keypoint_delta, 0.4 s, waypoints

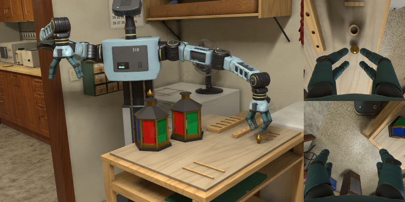R -397 243 1558, 0 100 0, 99 0 -12, 112, tips 19 -66 131, 19 66 131, -19 66 131, -19 -66 131. L 458 528 1537, -1 100 0, 70 1 -72, 25, tips 19 20 131, 19 -21 131, -19 -21 131, -19 21 131. Base. Camera 616, -1 24 97, 100 6 0

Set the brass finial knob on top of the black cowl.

R500499501 L501506501504500498504502498t500500500i500500500m500499500r500500500 B500500500
